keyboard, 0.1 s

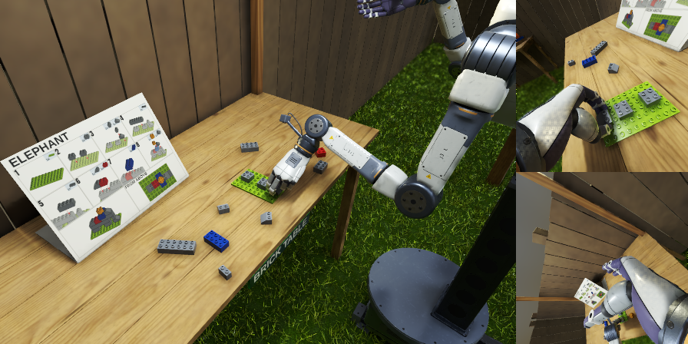R 373 253 1211, -79 -7 -61, -58 41 70, 96, tips 15 -12 123, 21 106 124, 4 106 125, -13 107 122, -28 104 102. L 56 704 824, -24 96 16, 59 1 81, 25, tips 15 -25 124, 23 -66 125, 6 -66 125, -10 -43 56, -22 -42 51. Base. Camera 735, 0 62 79, 100 0 0

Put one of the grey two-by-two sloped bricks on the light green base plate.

L> d1 f1 x15
